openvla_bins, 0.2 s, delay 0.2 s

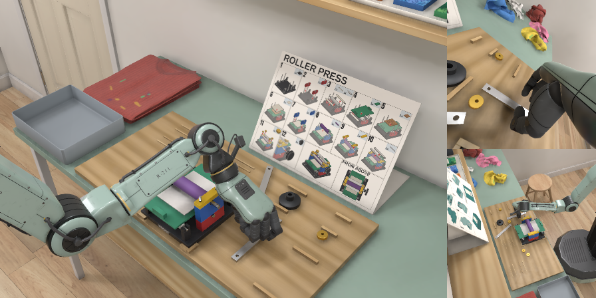R 77 198 1215, 6 79 60, 72 38 -58, 15, tips 22 32 129, 23 80 130, 8 52 89, -13 48 80. Base. Camera 965, -4 -78 -62

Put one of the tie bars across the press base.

128 128 128 128 128 128 33 128 128 128 128 128 128 128 128 128 128 128 128 128 128 128
